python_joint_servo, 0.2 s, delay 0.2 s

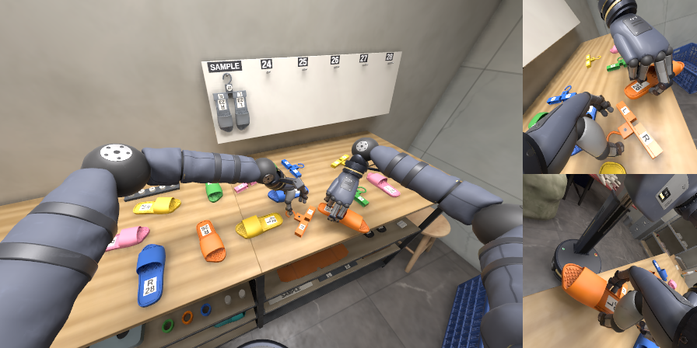R joints 71 55 -72 82 115 -101 -113, 477 -298 65, 7 8 -99, -77 64 0, 43, tips 14 17 124, 23 75 125, 7 75 125, -10 43 55, -22 42 51. L joints 96 2 -114 77 98 -29 31, 526 -176 56, -21 -18 -96, -66 75 0, 60, tips 15 -10 124, 24 -84 125, 6 -84 125, -10 -40 66, -21 -39 60. Torso joints 672. Base. Head -6 40. Camera 135 -9 543, 76 -8 -64, -10 -99 0
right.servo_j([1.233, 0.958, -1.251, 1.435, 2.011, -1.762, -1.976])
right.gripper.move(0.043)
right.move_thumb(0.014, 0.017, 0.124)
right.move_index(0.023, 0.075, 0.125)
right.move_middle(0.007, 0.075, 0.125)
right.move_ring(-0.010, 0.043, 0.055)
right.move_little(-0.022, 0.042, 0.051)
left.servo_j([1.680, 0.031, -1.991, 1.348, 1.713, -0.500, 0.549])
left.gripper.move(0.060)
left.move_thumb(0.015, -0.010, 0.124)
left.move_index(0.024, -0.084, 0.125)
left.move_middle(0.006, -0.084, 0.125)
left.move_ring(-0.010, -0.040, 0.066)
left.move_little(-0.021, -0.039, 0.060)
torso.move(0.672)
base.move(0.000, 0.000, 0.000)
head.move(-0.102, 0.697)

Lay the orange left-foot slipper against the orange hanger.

right.servo_j([1.175, 0.948, -1.262, 1.433, 1.975, -1.715, -1.997])
right.gripper.move(0.028)
right.move_thumb(0.016, 0.028, 0.122)
right.move_index(0.023, 0.070, 0.124)
right.move_middle(0.006, 0.069, 0.124)
right.move_ring(-0.010, 0.043, 0.056)
right.move_little(-0.022, 0.042, 0.050)
left.servo_j([1.641, 0.009, -2.028, 1.341, 1.650, -0.454, 0.601])
left.move_thumb(0.015, -0.009, 0.124)
left.move_index(0.024, -0.085, 0.125)
